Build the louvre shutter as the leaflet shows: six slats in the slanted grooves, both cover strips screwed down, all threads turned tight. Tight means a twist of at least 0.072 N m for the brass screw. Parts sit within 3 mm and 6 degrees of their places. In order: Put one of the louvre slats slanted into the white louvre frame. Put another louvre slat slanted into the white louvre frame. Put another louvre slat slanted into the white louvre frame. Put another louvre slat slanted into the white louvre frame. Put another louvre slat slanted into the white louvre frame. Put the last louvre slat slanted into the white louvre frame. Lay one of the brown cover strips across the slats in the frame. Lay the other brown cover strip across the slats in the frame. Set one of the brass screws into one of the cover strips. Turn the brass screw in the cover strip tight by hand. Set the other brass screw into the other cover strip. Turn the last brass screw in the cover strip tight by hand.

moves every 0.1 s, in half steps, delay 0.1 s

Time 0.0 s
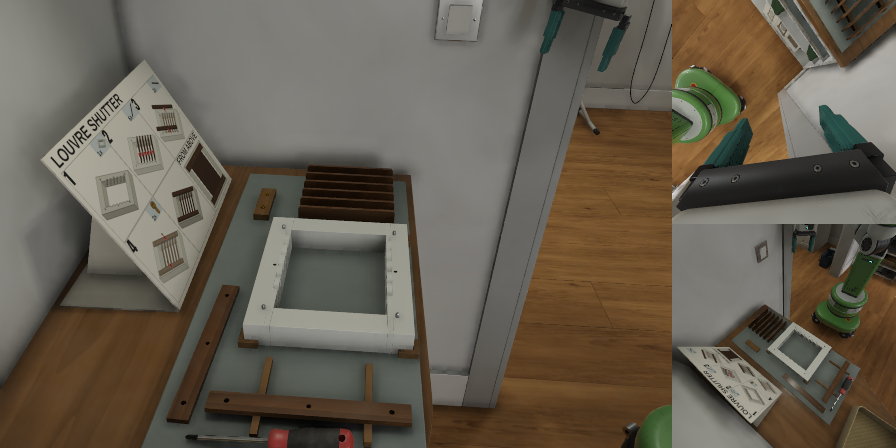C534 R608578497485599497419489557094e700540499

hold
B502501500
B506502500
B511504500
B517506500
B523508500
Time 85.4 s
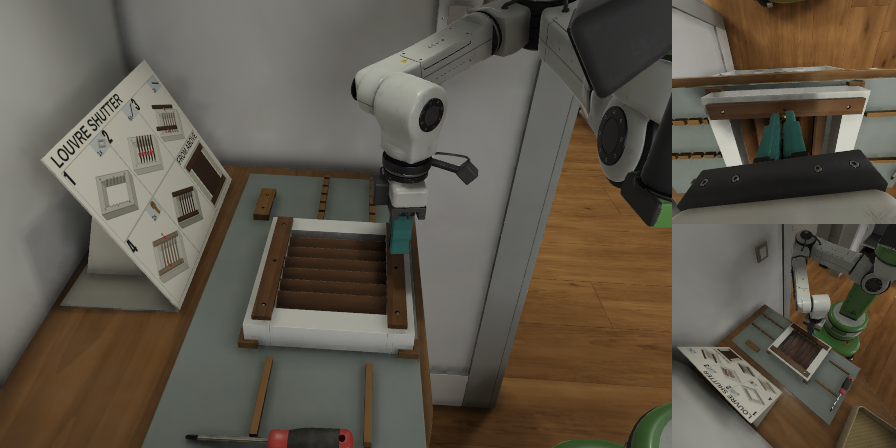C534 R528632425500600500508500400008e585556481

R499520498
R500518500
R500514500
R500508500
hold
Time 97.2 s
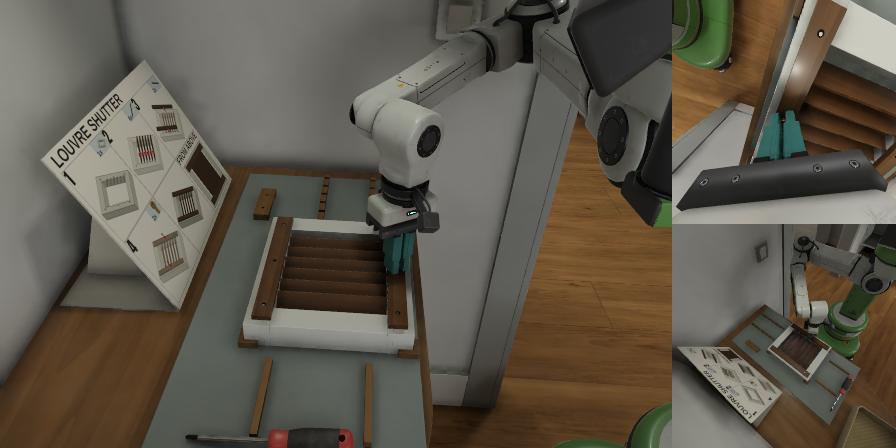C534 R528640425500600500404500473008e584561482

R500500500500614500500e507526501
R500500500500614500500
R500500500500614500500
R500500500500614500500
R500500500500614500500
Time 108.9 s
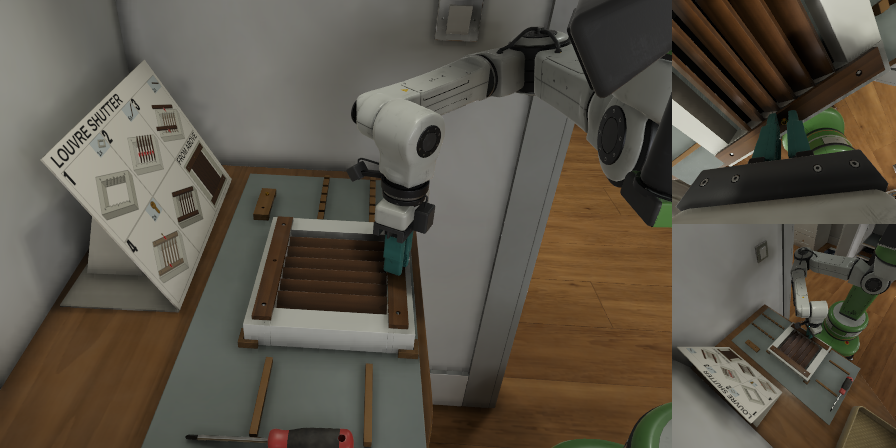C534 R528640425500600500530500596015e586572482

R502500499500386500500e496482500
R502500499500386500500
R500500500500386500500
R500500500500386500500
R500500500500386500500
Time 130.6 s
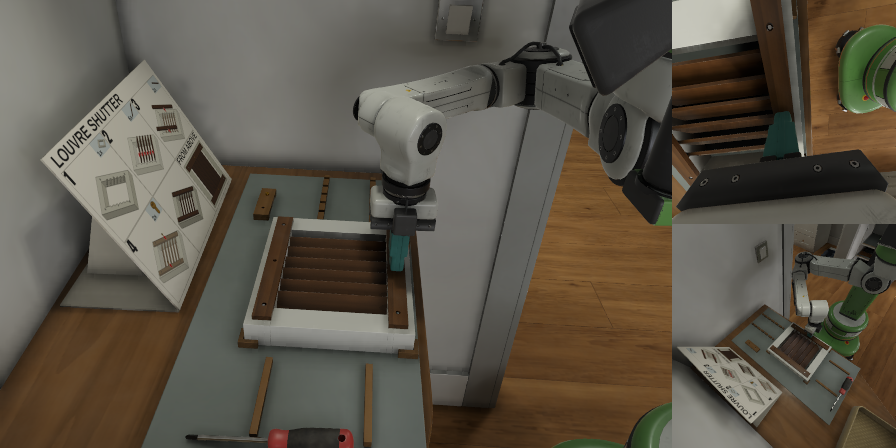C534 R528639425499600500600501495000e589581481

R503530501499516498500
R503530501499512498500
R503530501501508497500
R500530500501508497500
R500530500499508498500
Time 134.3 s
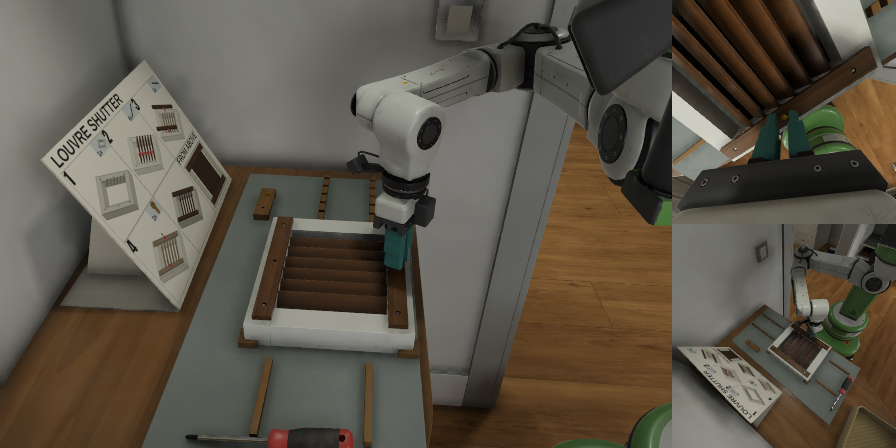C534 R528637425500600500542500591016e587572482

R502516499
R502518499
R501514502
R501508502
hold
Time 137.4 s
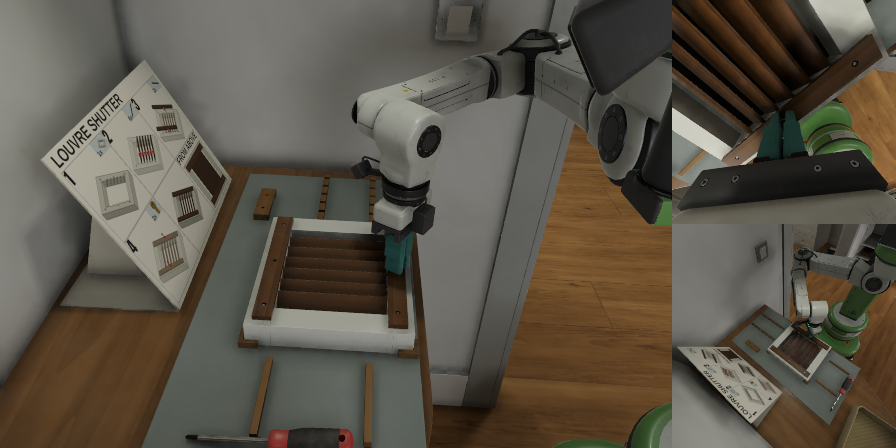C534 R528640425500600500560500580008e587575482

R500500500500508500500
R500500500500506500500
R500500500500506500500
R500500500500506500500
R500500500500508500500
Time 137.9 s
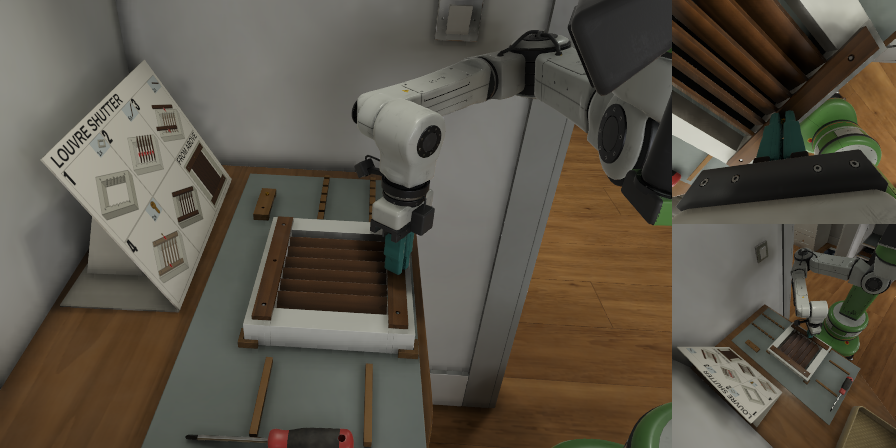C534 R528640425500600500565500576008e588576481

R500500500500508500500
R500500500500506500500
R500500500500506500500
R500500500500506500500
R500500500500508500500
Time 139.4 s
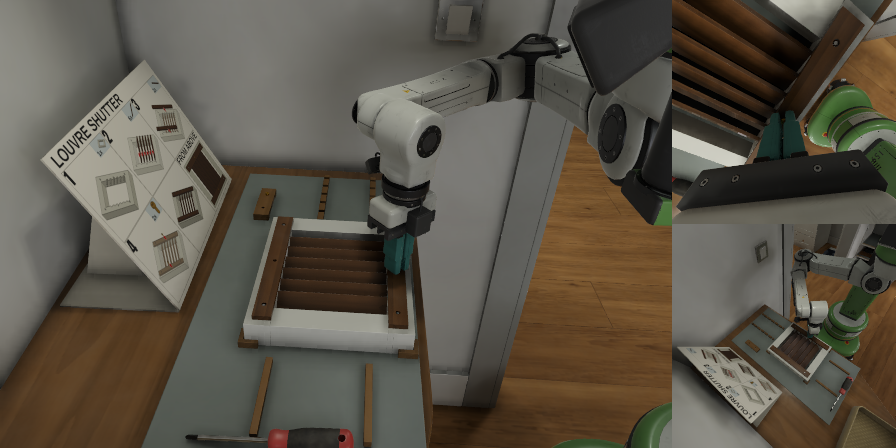C534 R528640425500600500581500559008e588577481

R500500500500518500500
R500500500500518500500
R500500500500514500500
R500500500500510500500
R500500500500508500500
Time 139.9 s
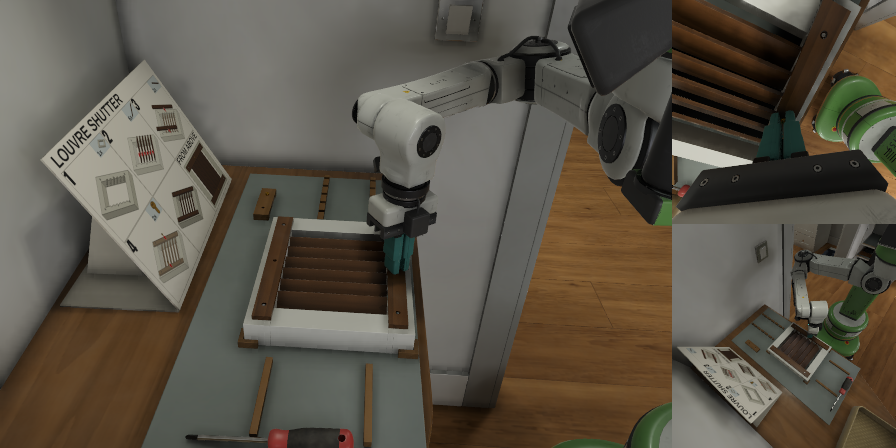C534 R528640425500600500588500548008e588578481

R500500500500508500500
R500500500500506500500
R500500500500506500500
R500500500500506500500
R500500500500506500500
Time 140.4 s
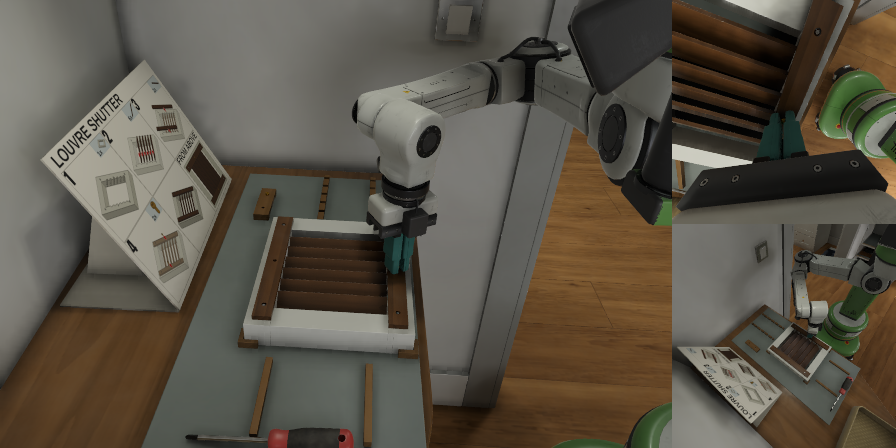C534 R528640425500600500591500542008e588578481

R500500500500508500500
R500500500500508500500
R500500500500506500500
R502500499500508500500
R502500499500512500500
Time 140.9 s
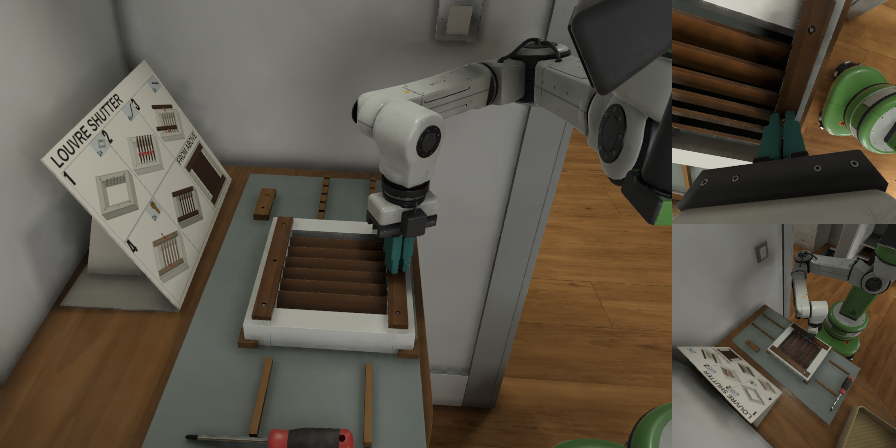C534 R528640425500600500593500537008e588579481

R500500500500516500500
R500500500500518500500
R500500500500518500500
R500500500500514500500
R502500499500510500500
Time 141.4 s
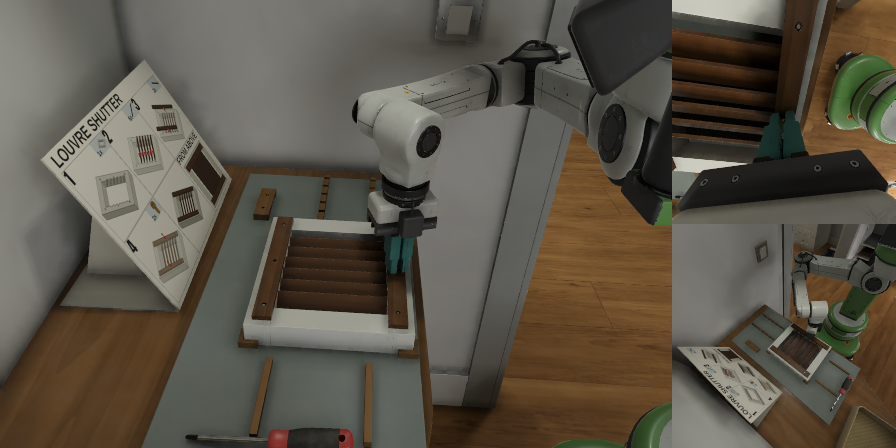C534 R528640425500600500597500523008e588580481

R502500499500508500500
R502500499500506500500
R500500500500506500500
R500500500500506500500
R500500500500506500500
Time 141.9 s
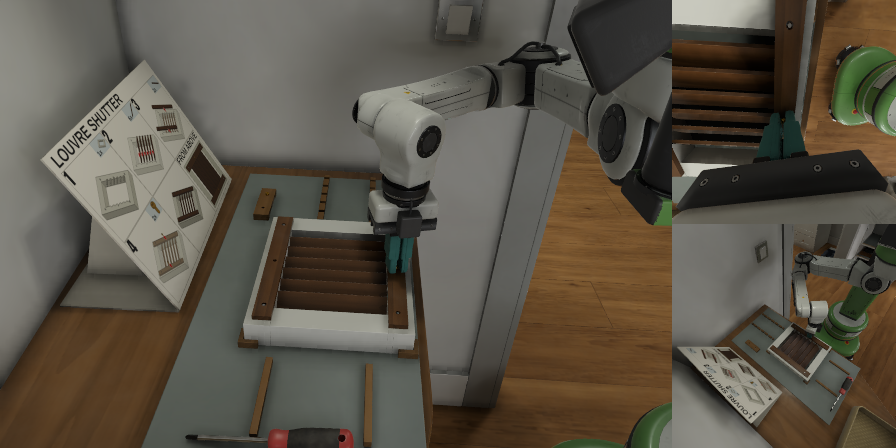C534 R528640425500600500599500517008e588580481

R500500500500506500500
R502500499500508500500
R502500499500508500500
R502500499500506500500
R500500500500506500500
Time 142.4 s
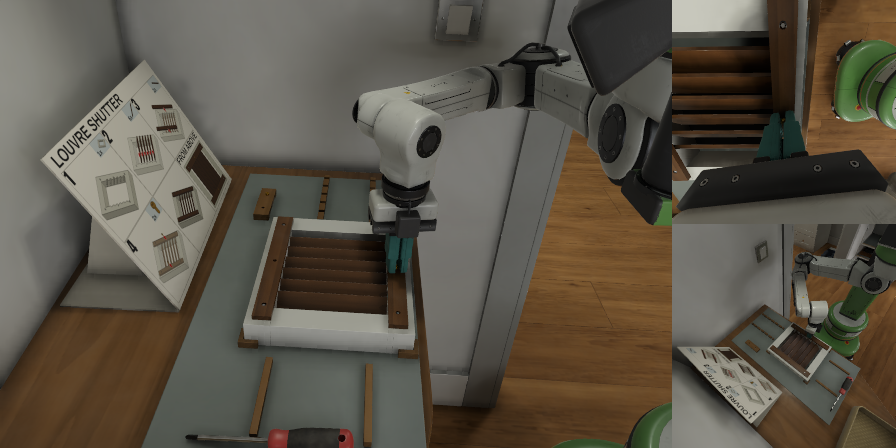C534 R528640425500600500599500511008e589581481

R500500500500506500500
R500500500500508500500
R502500499500508500500
R503500501500506500500
R501500502500506500500
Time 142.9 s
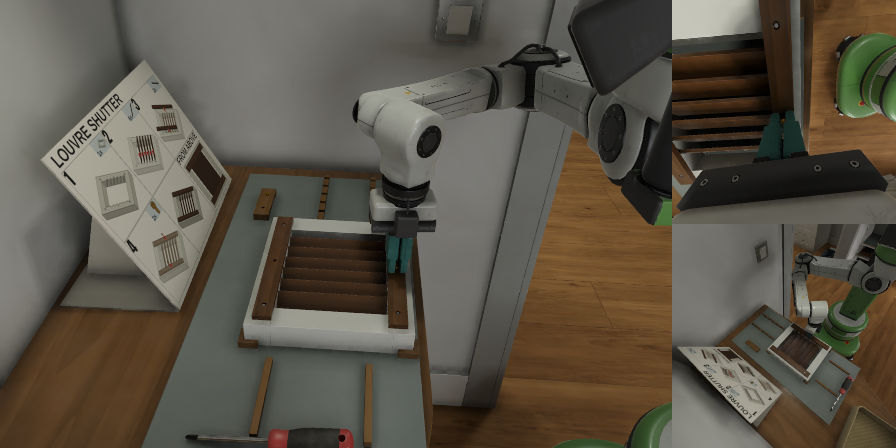C534 R528640425500600500600500505008e589581481

R500500500499508498500
R500500500500512500500e498510496
R502500499500514500500
R502500499500512500500
hold
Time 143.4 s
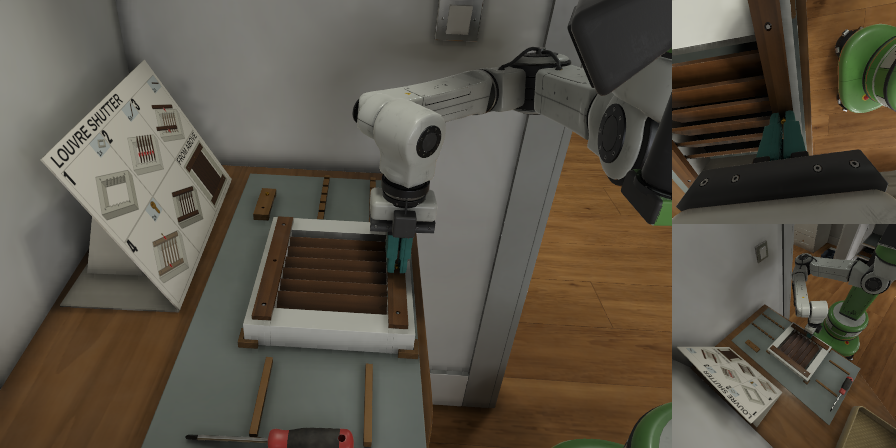C534 R528640425500600500600500497008e589583480

hold
R502500499500500500510
R502500499500500500508
hold
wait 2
R500500500
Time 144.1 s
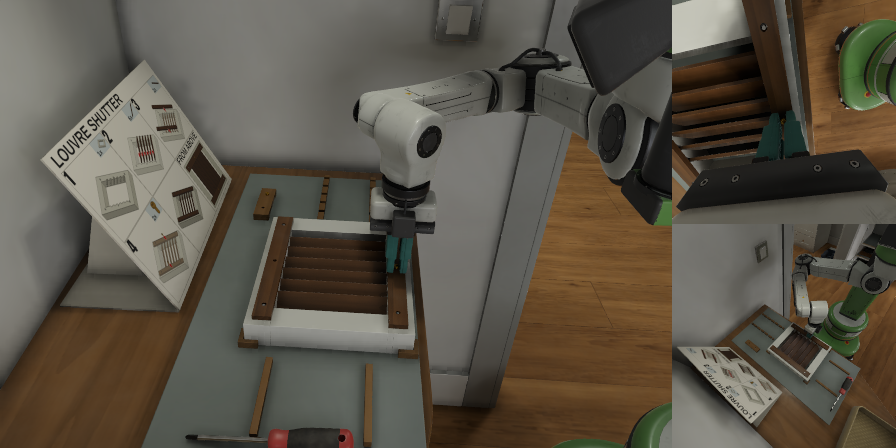C534 R528640425500600500600500494017e589583480

hold
hold
hold
hold
R497480503500498500500
R491464510500496500500
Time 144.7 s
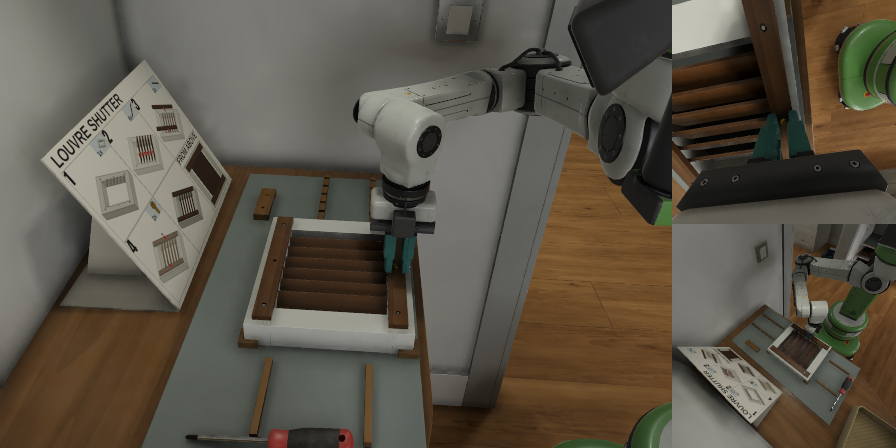C534 R528640425500600500600500494016e589583480

R469468535500486500500
R448480562500476500500
R433490577500472500500
R429496583500470500500
R427500584500468500500
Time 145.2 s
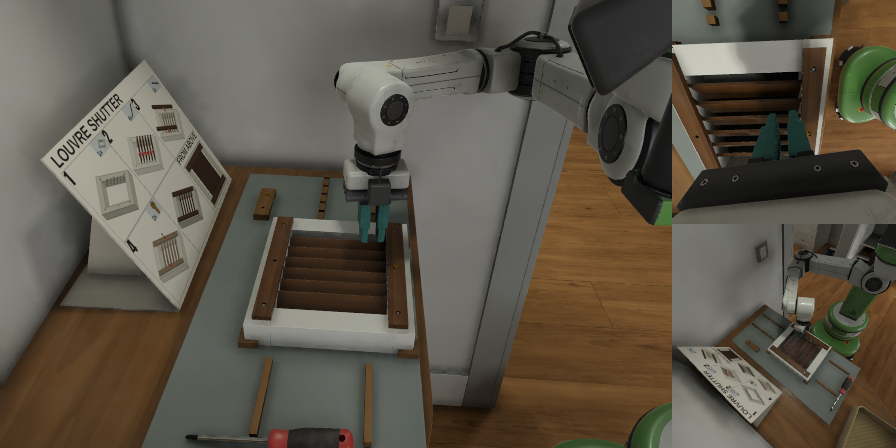C534 R516634438500600500599500512016e587577481

R428500585500466500500
R426500586501466502500
R425500584501468502500
R425500584503468501500
R425500584503468501500
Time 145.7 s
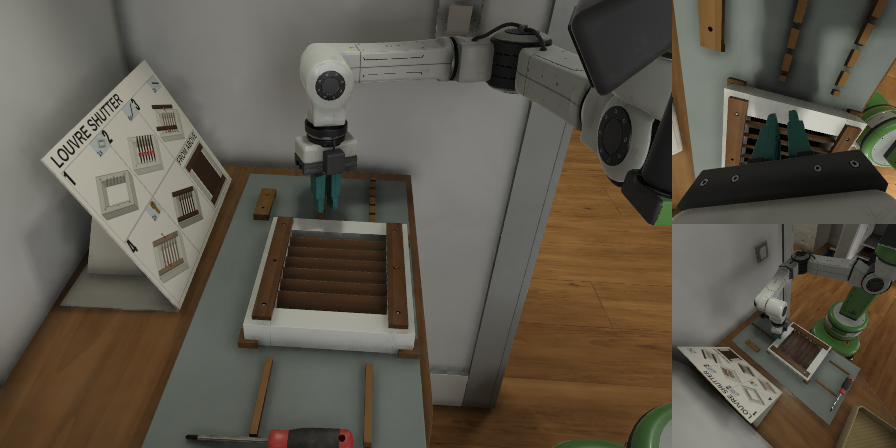C534 R495634463501600500590500544016e575573480

R427500584501468502500
R427500584501468502500
R426500586503468501500
R427502584503468501500
R436522573501472502500
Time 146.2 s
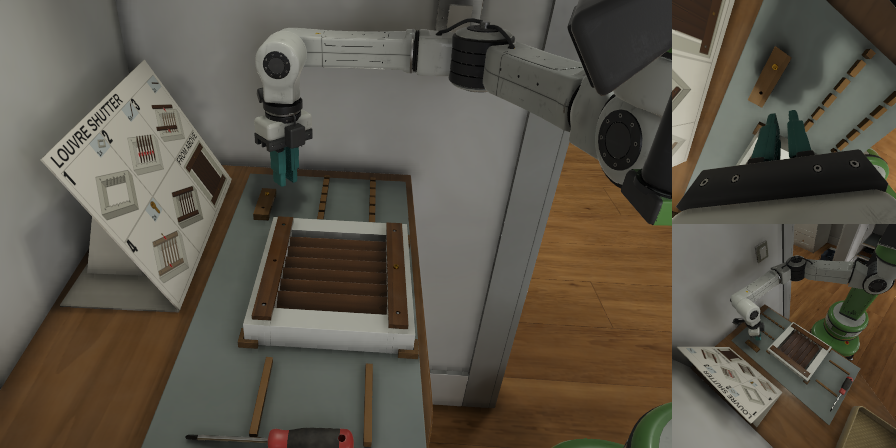C534 R475634485500600500574500568016e557571475

R448542557501478502500
R469550535503486501500
R488544514
R499526503
R500508500
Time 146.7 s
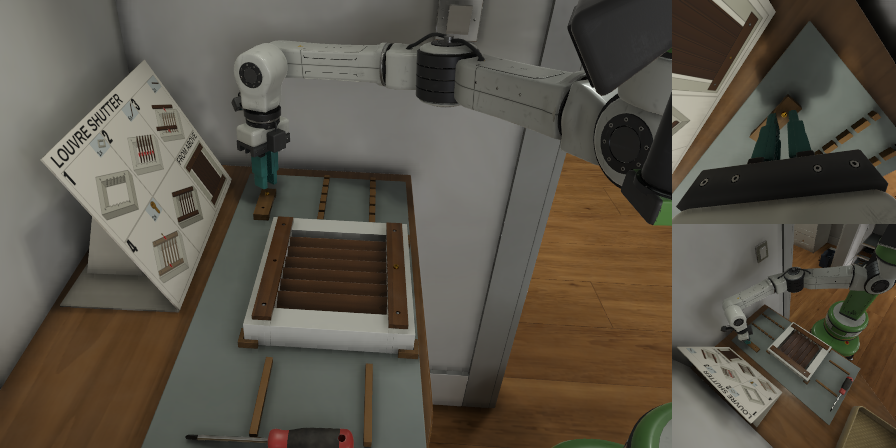C534 R468644494500600500565500576016e547576470

hold
hold
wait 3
R502512499
R502522499
R502524499
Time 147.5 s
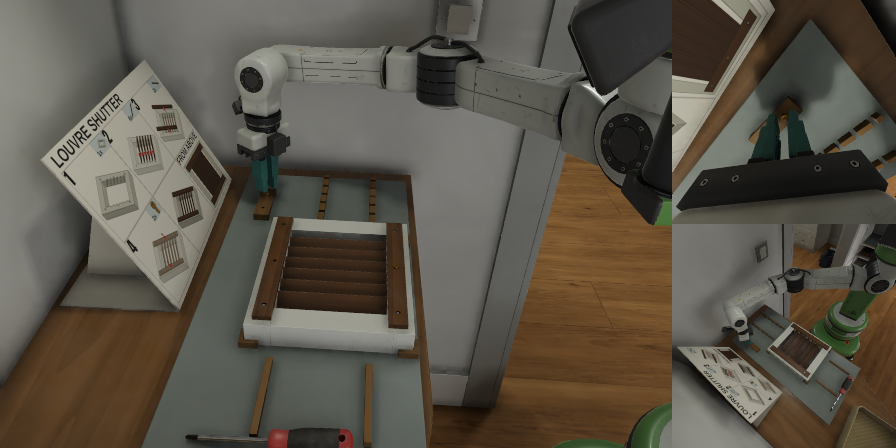C534 R469647493500600500566500575016e547577470

R500516500
R500508500
hold
hold
R502500499499500498484
hold
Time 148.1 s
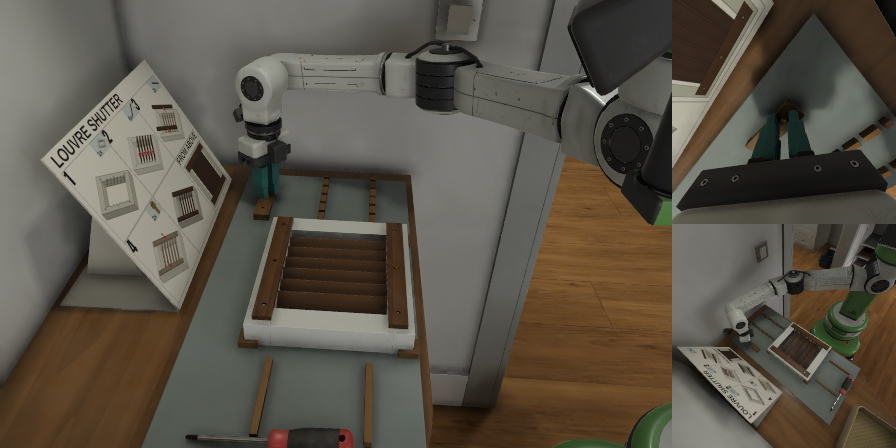C534 R468649493500600500566500575016e547579469

R500500500500500500500
hold
hold
hold
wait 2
R500484500
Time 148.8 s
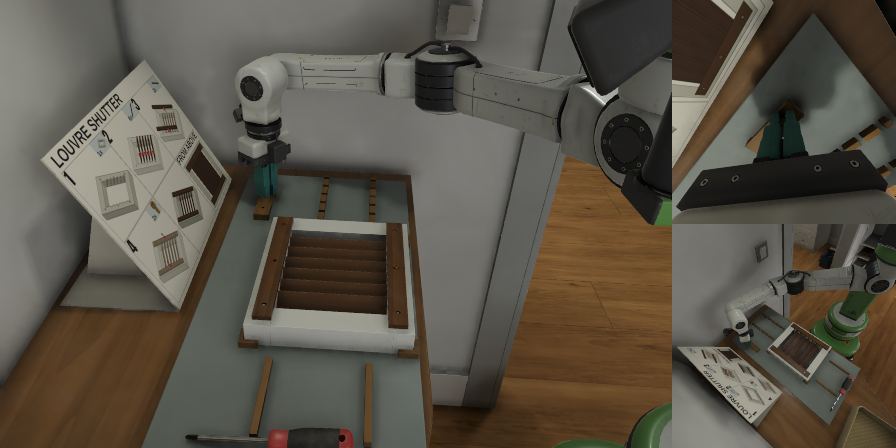C534 R468649493500600500566500575008e546579469

R501464497
R502438495500498500500
R503424486500496500500
R506428458500488500500
R511448430500478500500
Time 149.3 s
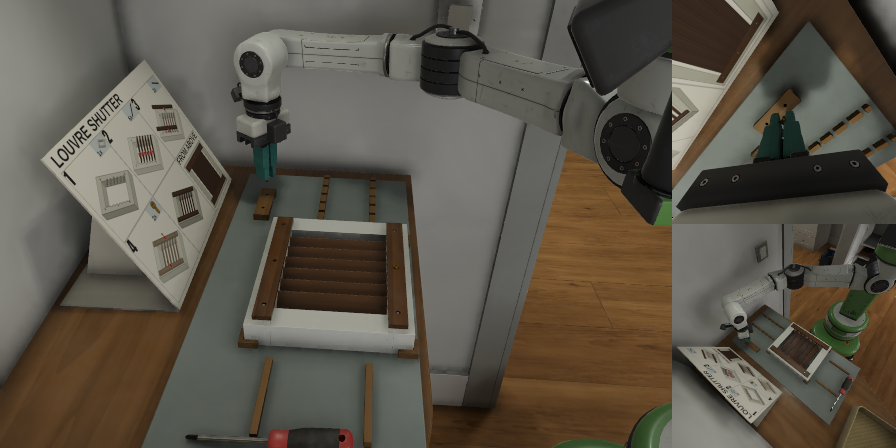C534 R469634489500600501563500578008e550571472

R514472411499472498500e527498512
R516490402497470499500e519506509
R516500400497470499500e516506506
R518500399500470500500
R517500397500470500500
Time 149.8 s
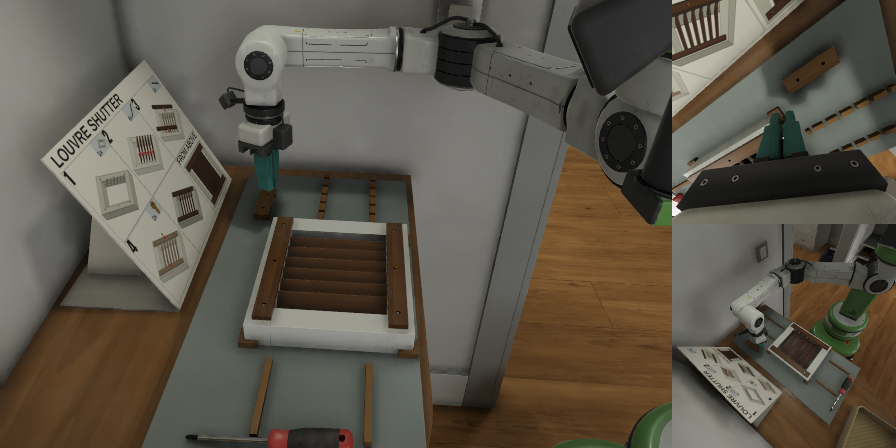C534 R473630467500600501542500591008e555570474

R516500400499470498500
R516500400497470499500
R516500400497470499500
R516500406500472500500
R513500414500474500500
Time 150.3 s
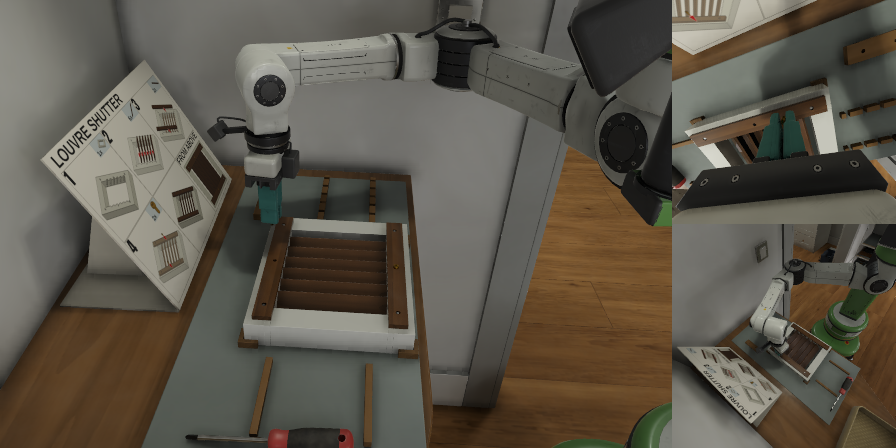C534 R477630440500600500516500599008e553570474

R511500434500480500500
R508500457499486498500
R504498479497480499500
R501498493498468501500
R500500500500438500500
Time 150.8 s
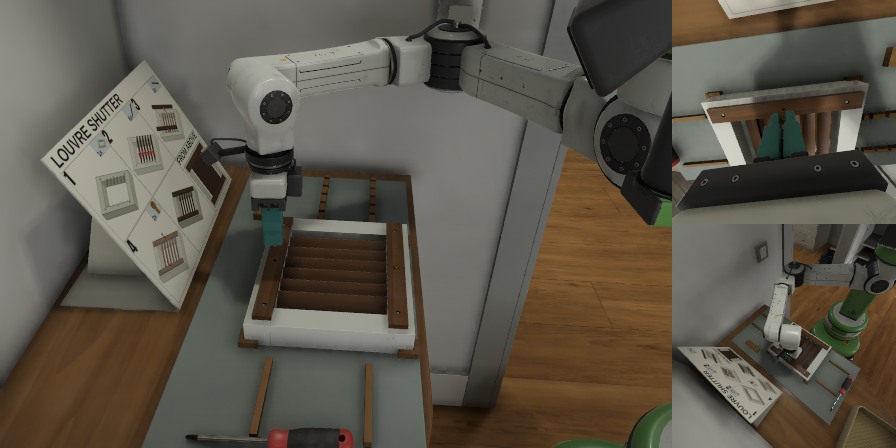C534 R479630428500600500496500600008e549570471

R498500501500408500500e500502500
R498498501500394500500
R500498500500392500500
R500500500500392500500
R500500500500392500500
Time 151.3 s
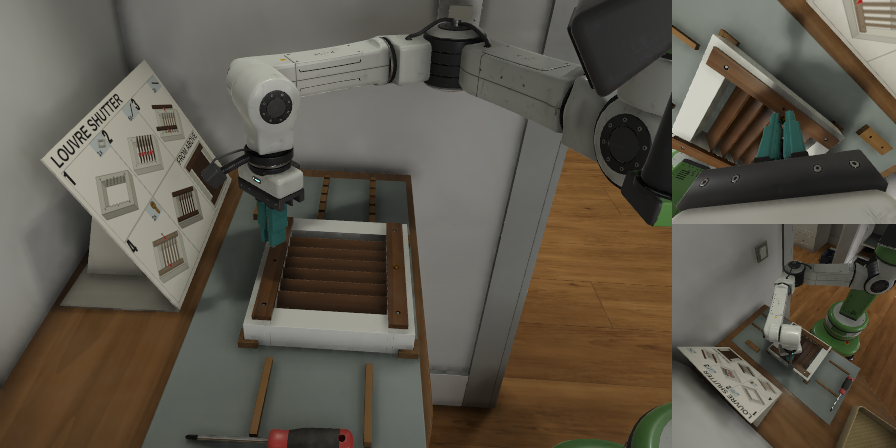C534 R479631428500600500416500554008e549569471

R500500500500390500500
R502500499500390500500
R502500499500392500500
R501498502500392500500e503504501
R500498500500390500500
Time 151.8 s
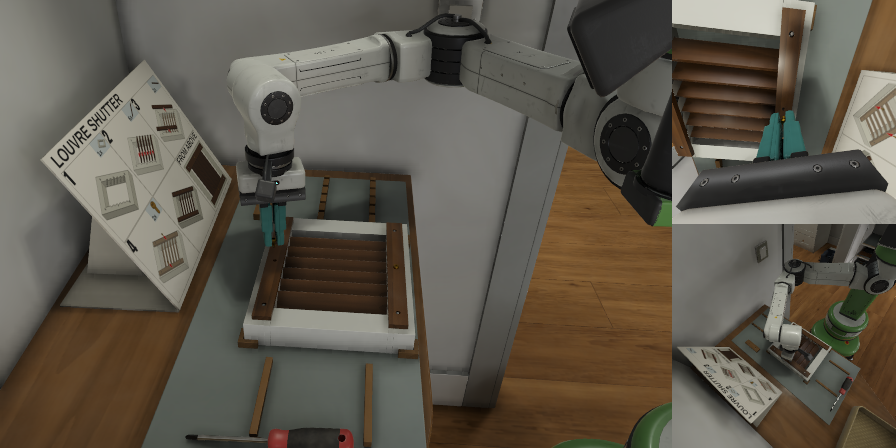C534 R479631428500600500405500468008e549568471

R500500500500390500500
R500500500500390500500
R500498500500396500500
R500498500500422500500
R500500500500452500500
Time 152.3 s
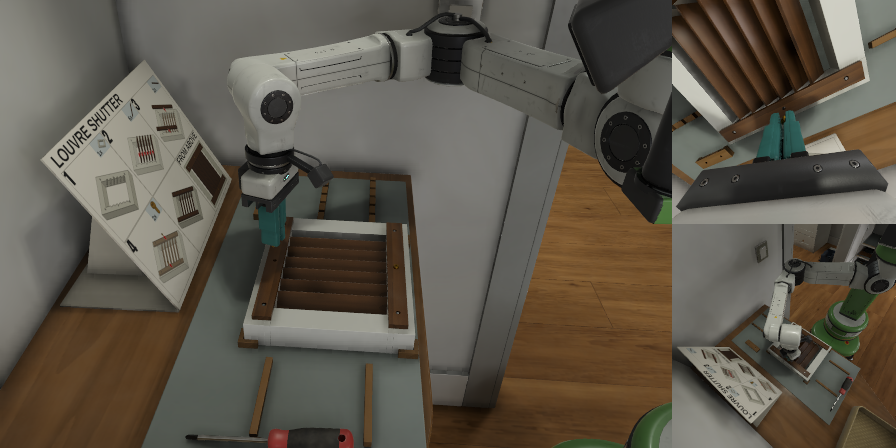C534 R479630428500600500477500403008e549567472

R500500500500478500500
hold
hold
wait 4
R502508499
R502518499
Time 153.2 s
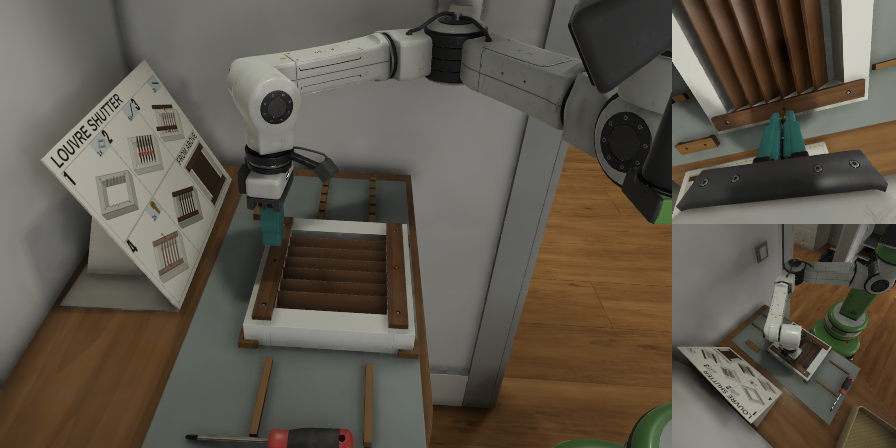C534 R479631428500600500486500401008e549567472

R502522499
R503522501
R503518501
R500514500
hold
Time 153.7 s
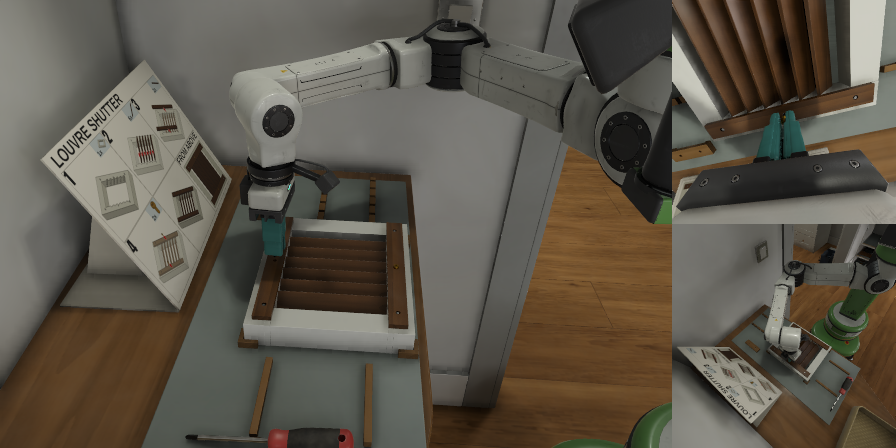C534 R479636428500600500486500401008e549570471

R500502500
hold
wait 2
R500504500
R500508500
R500510500
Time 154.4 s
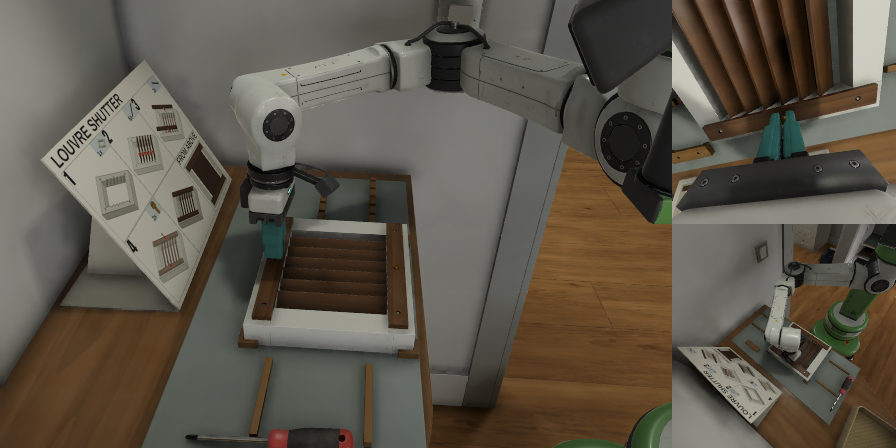C534 R479637428500600500486500401008e549571471

R500508500
R500508500
R502508499
R502506499
R500496500
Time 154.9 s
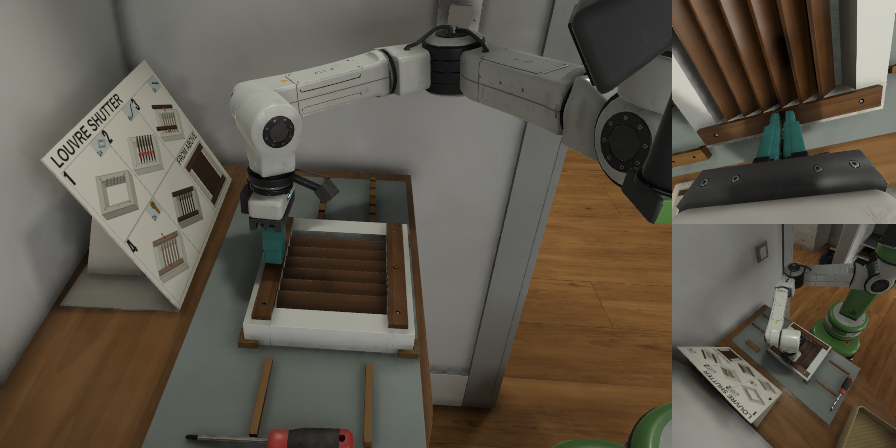C534 R479640428500600500486500401008e549572471

hold
hold
hold
hold
hold
R502500499500512500500
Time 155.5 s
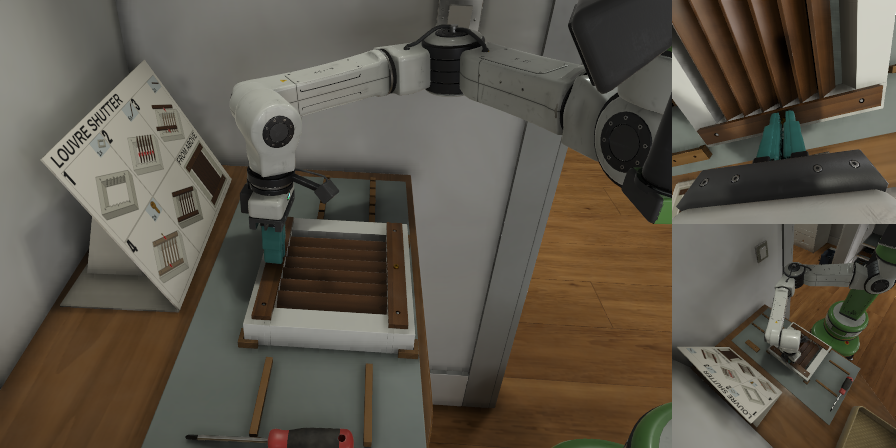C534 R479639428500600500486500401008e549572471

R502502499500534500500
R500504500500556500500
R500504500499574498500
R500504500500584500500
R500504500500586500500
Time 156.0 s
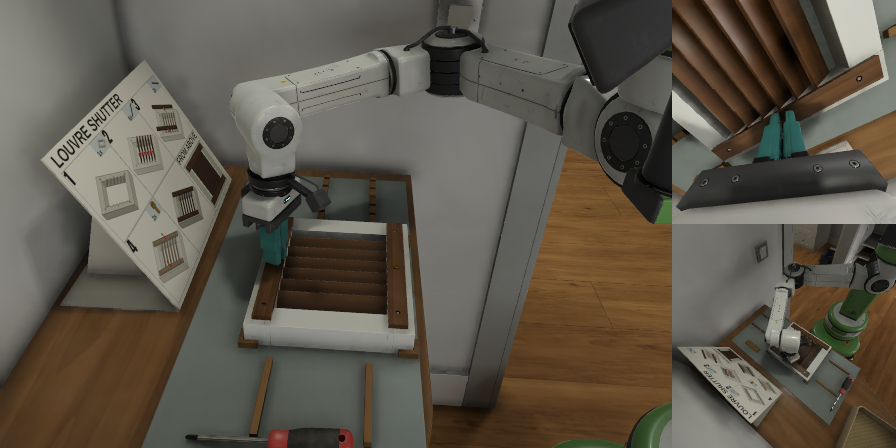C534 R479640428500600500444500417008e549572471

R500504500500586500500
R500504500500588500500
R500504500500588500500
R500502500500588500500
R500504500500588500500
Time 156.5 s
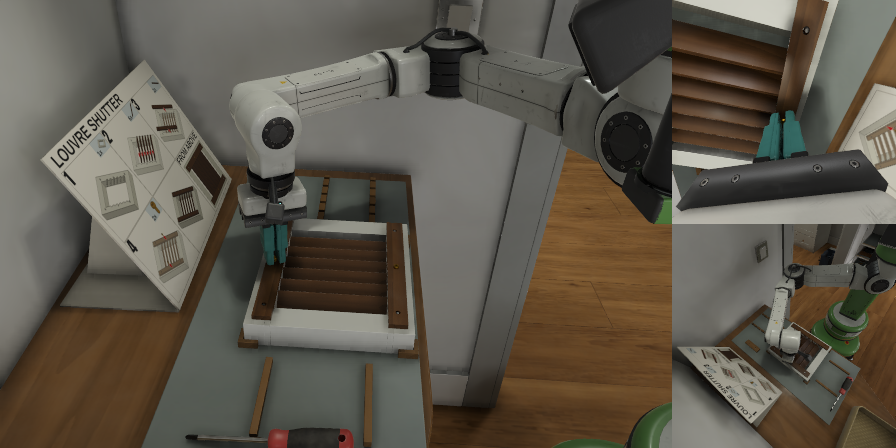C534 R479640428500600500402500482008e549573471

R500504500500588500500
R500504500500588500500
R500504500500586500500
R500502500500586500500
R500504500500588500500
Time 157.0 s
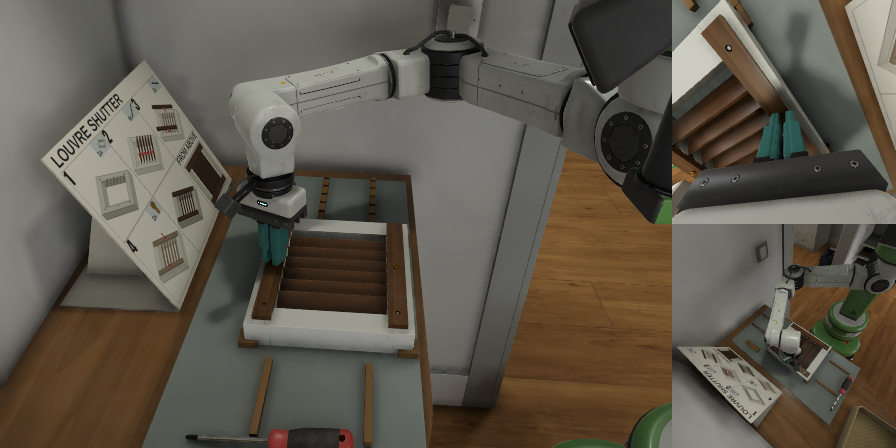C534 R479640428500600500418500558008e549574471

R500504500500588500500
R500504500500588500500
R500502500500588500500
R500504500500588500500
R500504500500588500500
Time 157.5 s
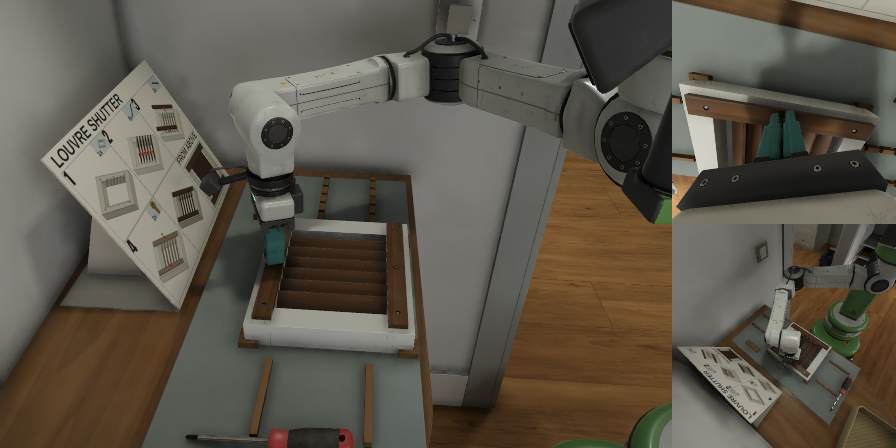C534 R479640428500600500478500597008e549575471

R500504500500586500500
R500502500500586500500
R500502500500588500500
R500502500500588500500
R500504500500588500500
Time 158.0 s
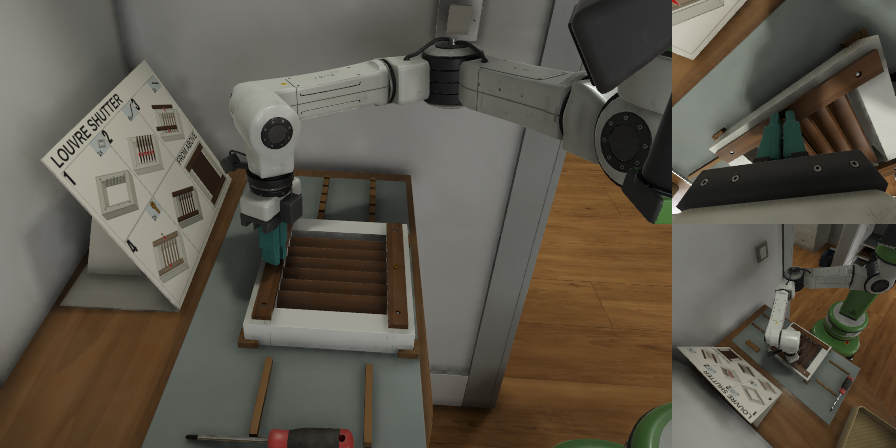C534 R479640428500600500561500579008e549577471

R502504499500588500500
R502504499500588500500
R502504499500586500500
R502502499500586500500
R502502499500588500500
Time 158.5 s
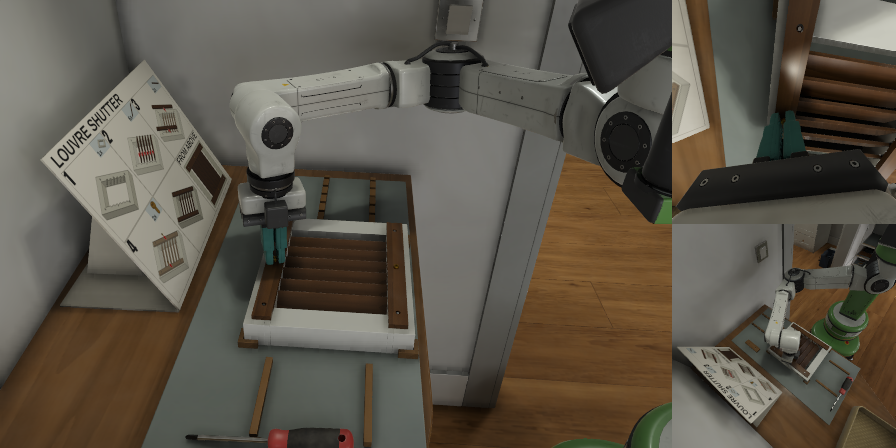C534 R479640428500600500599500512008e550579471

R502504499500588500500
R502504499499588498500
R502504499499582498500
R502502499500570500500
R500502500500552500500
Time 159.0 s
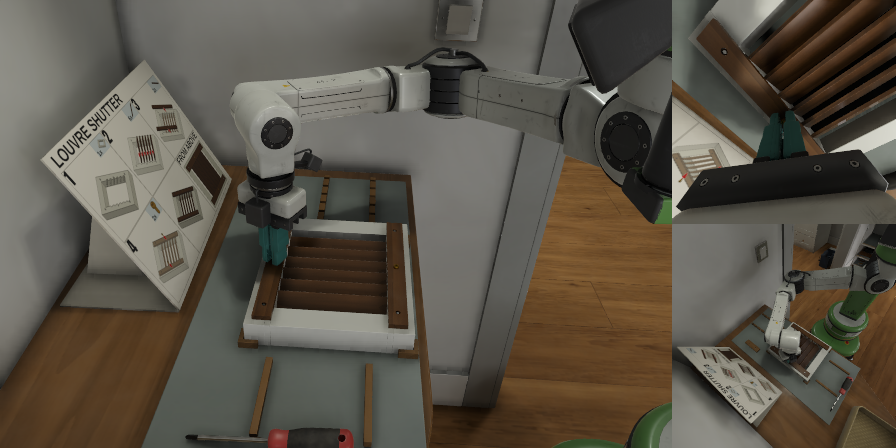C534 R479640428500600500579500439008e550582470

R500502500500528500500
hold
hold
R500502500500500500510
R500502500500500500507
hold
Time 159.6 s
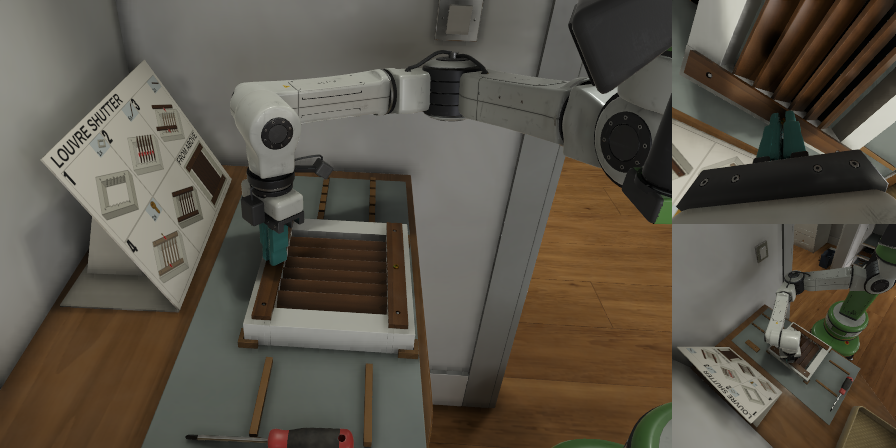C534 R479640428500600500566500425008e550582470

hold
hold
R500500500
R500502500500498500500
R499500498500488500500
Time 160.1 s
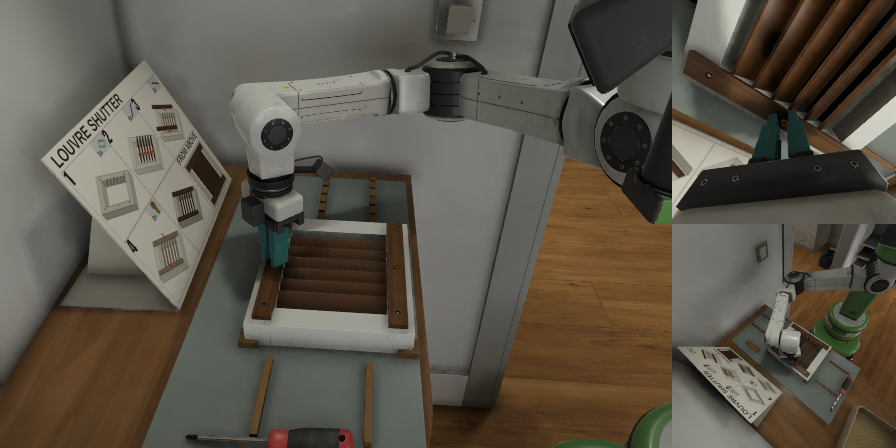C534 R479640428500600500567500425015e550582470

R499500498500472500500
R500500500500442500500
R503500501500410500500
R502500499500392500500
R500500500500388500500
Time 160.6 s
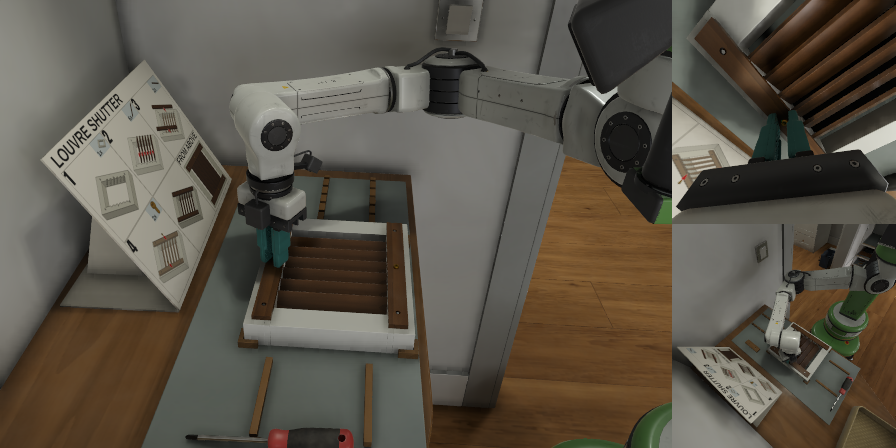C534 R479640428500600500595500468015e550580470

R500500500500386500500
R500500500500386500500e497496499
R500500500500386500500
R500500500500386500500
R502500499500386500500
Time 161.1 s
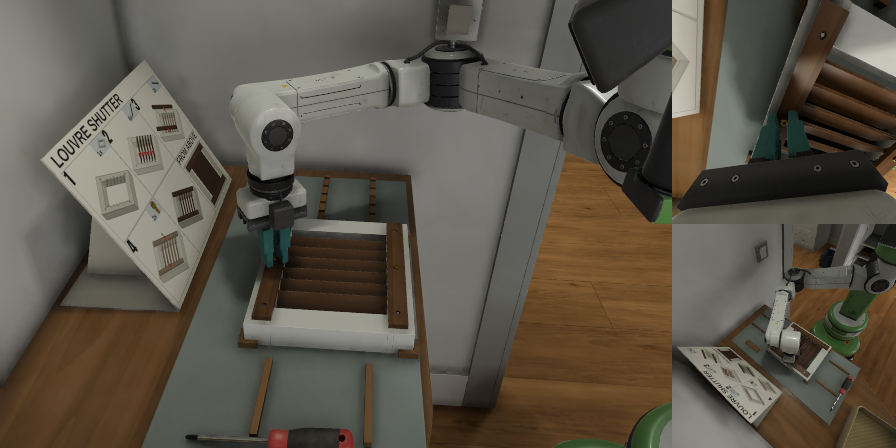C534 R479640428500600500576500565015e549577471

R502500499500388500500
R500500500500388500500
R500500500500386500500
R500500500500386500500
R500500500500386500500
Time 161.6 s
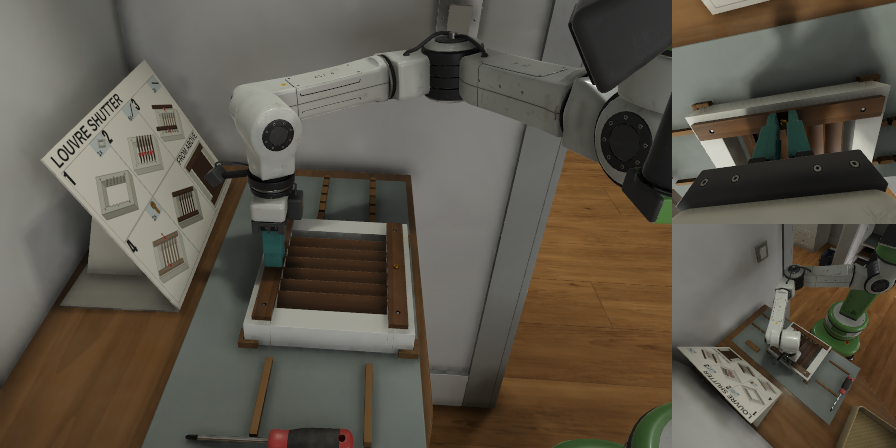C534 R479640428500600500493500600015e549574471

R500500500500386500500e500498500
R500500500500386500500
R500500500500388500500
R500500500500388500500
R500500500500386500500
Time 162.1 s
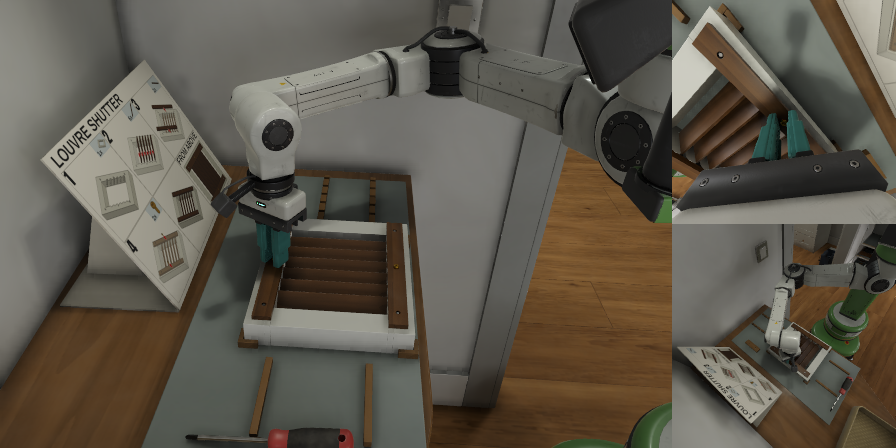C534 R479640428500600500407500536015e549571471

R500500500500386500500
R500500500500386500500
R500500500500386500500e500502500
R500500500500386500500
R500500500500388500500
